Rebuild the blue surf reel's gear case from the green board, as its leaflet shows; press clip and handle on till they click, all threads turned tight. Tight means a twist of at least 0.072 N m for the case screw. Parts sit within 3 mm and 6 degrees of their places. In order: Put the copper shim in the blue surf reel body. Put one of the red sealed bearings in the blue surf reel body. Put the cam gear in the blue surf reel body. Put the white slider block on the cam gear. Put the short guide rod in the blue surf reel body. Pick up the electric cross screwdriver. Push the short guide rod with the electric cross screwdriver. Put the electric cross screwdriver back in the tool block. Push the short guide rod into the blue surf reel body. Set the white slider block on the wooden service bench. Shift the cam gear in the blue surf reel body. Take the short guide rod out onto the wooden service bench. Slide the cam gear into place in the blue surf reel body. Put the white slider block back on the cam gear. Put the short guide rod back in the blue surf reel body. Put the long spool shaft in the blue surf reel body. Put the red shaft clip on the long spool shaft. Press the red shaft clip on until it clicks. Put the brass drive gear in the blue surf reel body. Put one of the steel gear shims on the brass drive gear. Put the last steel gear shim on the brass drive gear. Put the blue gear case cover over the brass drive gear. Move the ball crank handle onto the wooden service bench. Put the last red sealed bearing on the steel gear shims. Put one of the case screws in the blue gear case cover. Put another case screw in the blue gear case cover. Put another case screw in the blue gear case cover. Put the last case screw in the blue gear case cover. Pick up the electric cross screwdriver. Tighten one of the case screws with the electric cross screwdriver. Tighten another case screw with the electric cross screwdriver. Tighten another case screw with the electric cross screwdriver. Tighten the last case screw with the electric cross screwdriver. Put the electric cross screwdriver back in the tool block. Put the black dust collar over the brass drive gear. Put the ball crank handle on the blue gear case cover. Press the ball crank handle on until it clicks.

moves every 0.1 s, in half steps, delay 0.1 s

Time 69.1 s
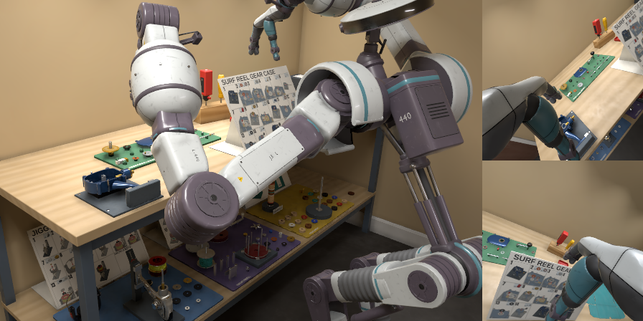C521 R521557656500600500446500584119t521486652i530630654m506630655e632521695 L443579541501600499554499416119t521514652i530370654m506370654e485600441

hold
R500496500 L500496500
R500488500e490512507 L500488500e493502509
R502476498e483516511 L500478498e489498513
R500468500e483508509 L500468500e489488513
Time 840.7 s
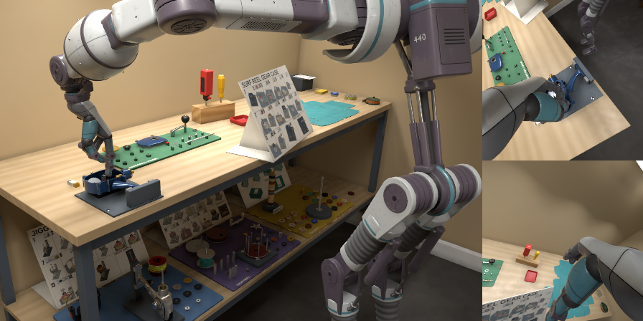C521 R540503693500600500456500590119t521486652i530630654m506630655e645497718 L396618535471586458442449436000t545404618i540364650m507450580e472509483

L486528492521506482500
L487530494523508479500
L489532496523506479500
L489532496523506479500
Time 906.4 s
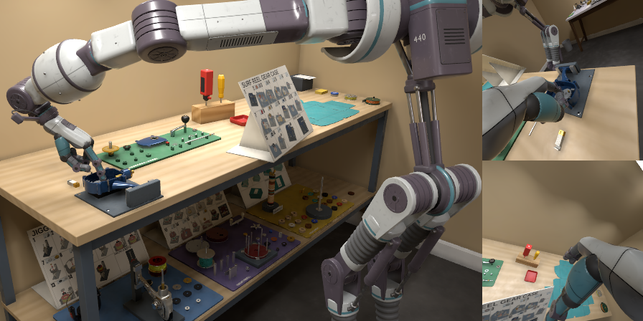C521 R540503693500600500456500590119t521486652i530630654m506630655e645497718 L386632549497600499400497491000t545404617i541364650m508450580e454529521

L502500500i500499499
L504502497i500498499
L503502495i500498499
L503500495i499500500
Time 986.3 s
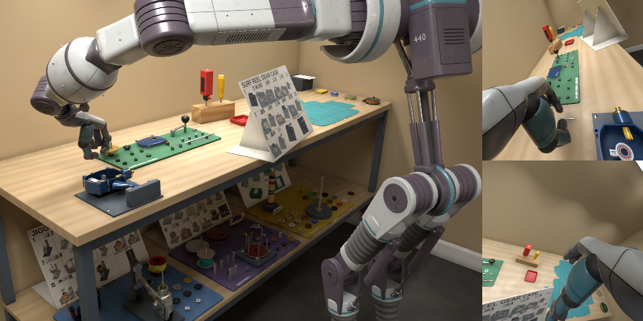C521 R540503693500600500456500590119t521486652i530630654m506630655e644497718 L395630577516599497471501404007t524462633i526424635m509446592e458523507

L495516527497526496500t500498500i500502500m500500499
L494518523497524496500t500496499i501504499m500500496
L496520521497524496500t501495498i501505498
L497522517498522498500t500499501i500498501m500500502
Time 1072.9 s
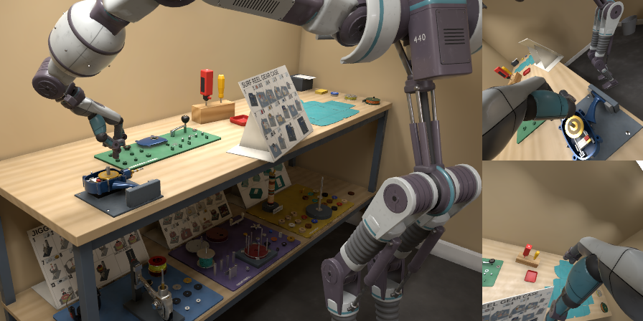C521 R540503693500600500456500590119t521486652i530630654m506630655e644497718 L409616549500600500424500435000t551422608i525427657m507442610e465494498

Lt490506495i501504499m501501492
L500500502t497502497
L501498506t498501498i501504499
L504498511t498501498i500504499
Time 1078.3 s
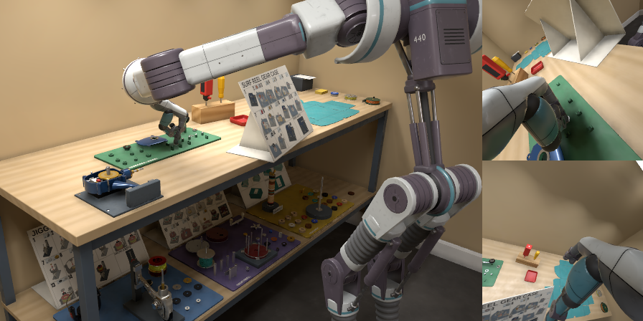C521 R540503693500600500456500590119t521486652i530630654m506630655e644497718 L443639651500600500425500434000t530446600i526443653m509446593e456556535

L509508504i499496501
hold
Li499496501
L502506502
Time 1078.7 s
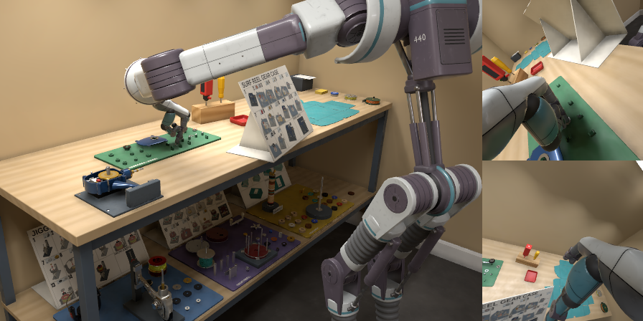C521 R540503693500600500456500590119t521486652i530630654m506630655e644497718 L445639652499600500425499434000t530445600i527445652m509446593e456556536

Li499495502
Li499494503
L502500500
L502492500
L502476502i499493502
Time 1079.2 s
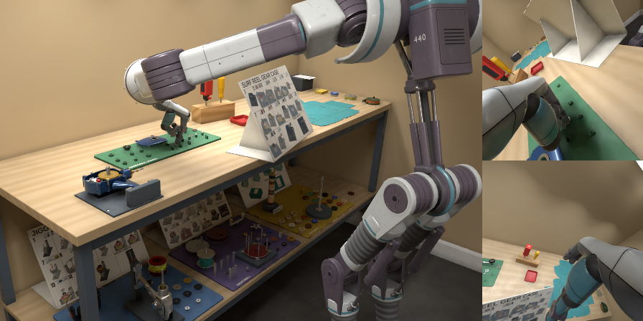C521 R540503693500600500456500590119t521486652i530630654m506630655e644497718 L445639652500600500425499434000t530446600i526442653m509446593e456556536

L500458502i500498501
L500452500i500501500
L500460500
L500478500
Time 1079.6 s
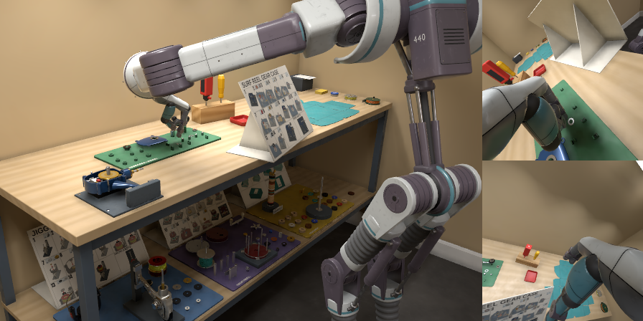C521 R540503693500600500456500590119t521486652i530630654m506630655e644497718 L445632652499600500425499434000t530445600i526438654m509446593e455553534

L500494500
hold
hold
hold
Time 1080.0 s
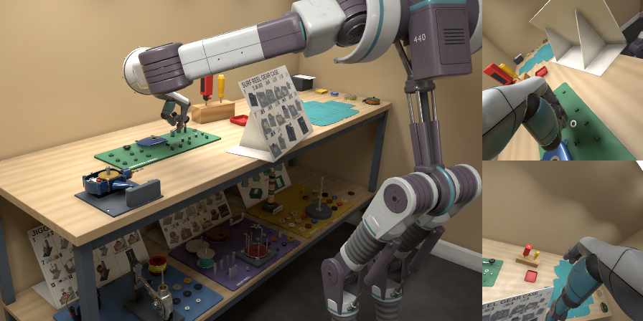C521 R540503693500600500456500590119t521486652i530630654m506630655e644497718 L445629652500600500425500434000t530446600i526440654m509446593e455552534

Lt500499507i499490503
L500500500t497510535i496470505
Lt493539553i496447503
Lt493562544i497448499
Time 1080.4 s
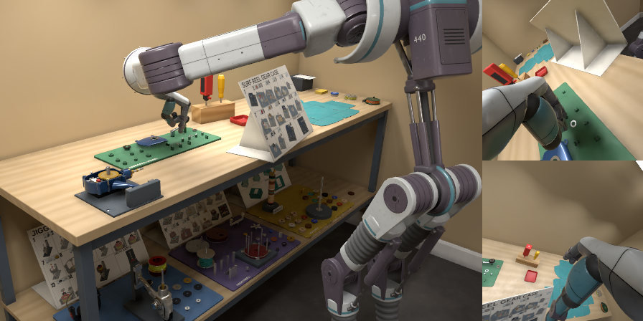C521 R540503693500600500456500590119t521486652i530630654m506630655e644497718 L445629652500600500425500434000t528448621i524423658m509446593e455552534

Lt495558519
Lt499531502i500478495
Lt499514497
hold
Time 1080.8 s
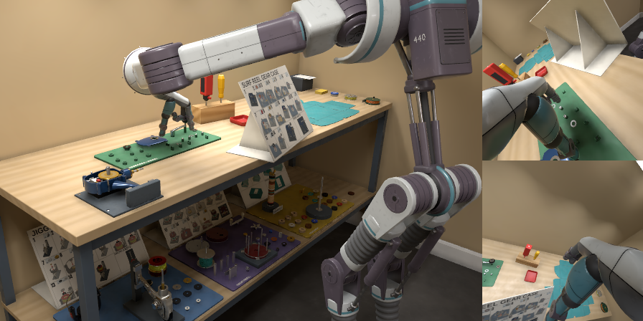C521 R540503693500600500456500590119t521486652i530630654m506630655e644497718 L445629652500600500425500434080t522510653i522373654m509446593e455552534

hold
hold
Lt500501500e496486501
Le493474503
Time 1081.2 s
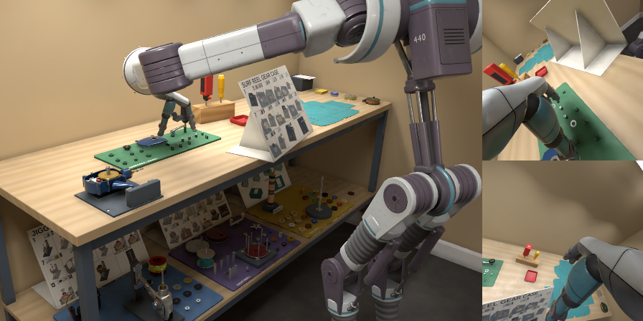C521 R540503693500600500456500590119t521486652i530630654m506630655e644497718 L445629652500600500425500434084t521513652i522371653m509446593e455552534

Le491470506
Le493472503
Le493474503
Le493474505
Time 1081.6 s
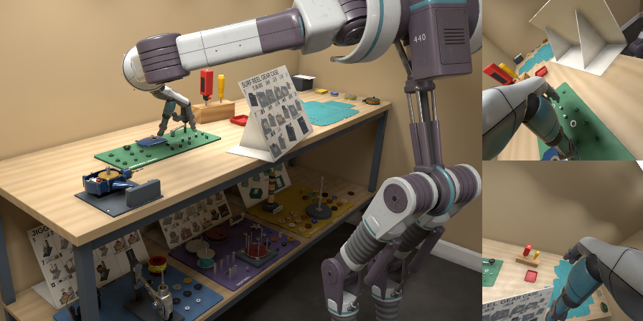C521 R540503693500600500456500590119t521486652i530630654m506630655e644497718 L445629652500600500425500434085t521514652i522371653m509446593e453546535

Le495476505
Le495476505
Le495478505
Le495478505
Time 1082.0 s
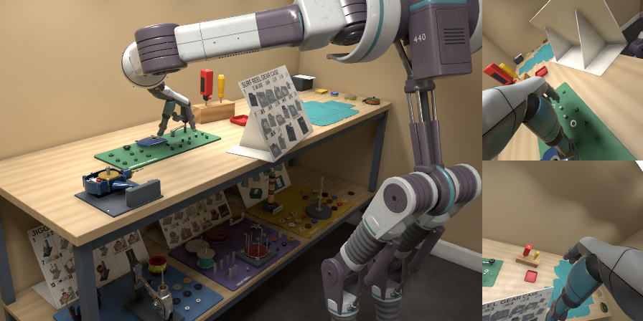C521 R540503693500600500456500590119t521486652i530630654m506630655e644497718 L445629652500600500425500434085t521514652i522371653m509446593e452541536

Le495478507
Le495478507
L500500500e495478507
Le497480505
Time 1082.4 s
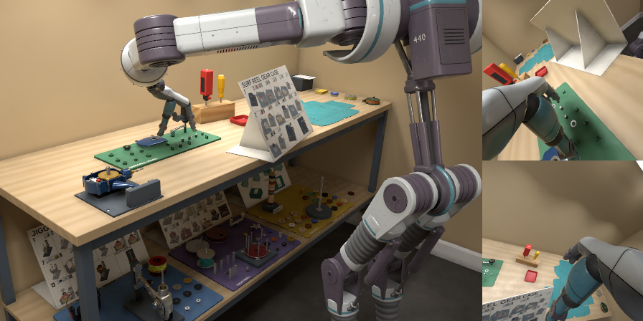C521 R540503693500600500456500590119t521486652i530630654m506630655e644497718 L445629652500600500425500434085t521514652i522371653m509446593e451536537

Le497480507
Le497478507
Le496478511
Le496480511
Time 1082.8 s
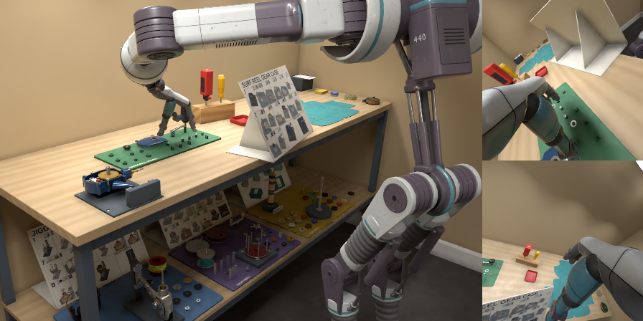C521 R540503693500600500456500590119t521486652i530630654m506630655e644497718 L445629652500600500425500434085t521514652i522371653m509446593e450531539

L500498502e497480507
Le498482509
Le498478509
Le498476511
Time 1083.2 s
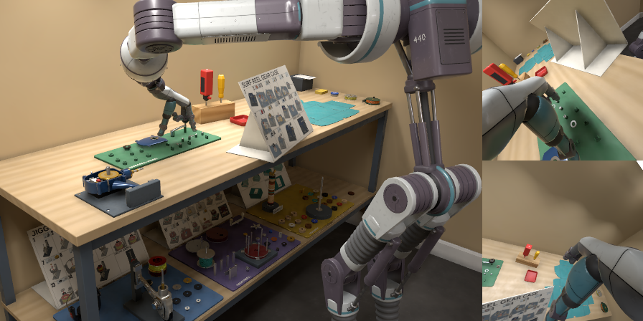C521 R540503693500600500456500590119t521486652i530630654m506630655e644497718 L445629652500600500425500434085t521514652i522371653m509446593e449527540

Le498478511
L500500502e498478511
Le498474513
Le499472515
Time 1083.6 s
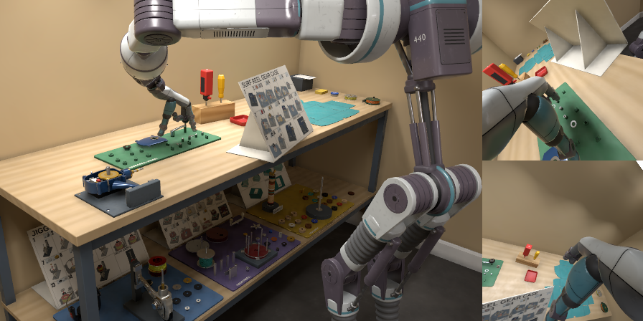C521 R540503693500600500456500590119t521486652i530630654m506630655e644497718 L445629652500600500425499434085t521514652i522371653m509446593e449522543

Le499474515
Le499478515
Le499476516
L500498502e499472518
